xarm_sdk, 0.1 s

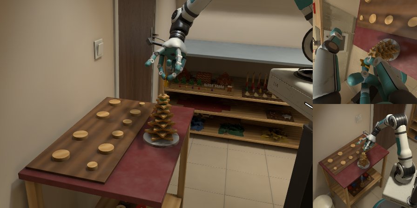R 491 -232 249, 31 60 -73, -79 -26 -55, 66, tips 0 -93 146, 8 -1 146, -12 -17 93, -4 8 146, -86 -28 147. Base. Camera 684 790 566, -14 -91 -38, -99 14 4
arm.set_servo_cartesian([490.9, -231.8, 248.7, -143.1, 23.6, -55.4])
arm.set_gripper_position(353)
arm.move_thumb(0.0, -93.0, 145.6)
arm.move_index(8.3, -1.4, 145.9)
arm.move_middle(-12.0, -16.8, 93.1)
arm.move_ring(-4.2, 7.6, 146.1)
arm.move_little(-85.5, -27.8, 146.6)
base.move(0.0, 0.0, 0.0)

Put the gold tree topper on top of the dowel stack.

arm.set_servo_cartesian([501.2, -215.9, 248.8, -142.5, 24.0, -51.2])
arm.set_gripper_position(356)
arm.move_index(-6.3, 8.7, 134.7)
arm.move_middle(-11.9, -16.7, 93.1)
arm.move_ring(9.0, -4.0, 134.8)
arm.move_little(-85.5, -27.9, 146.7)
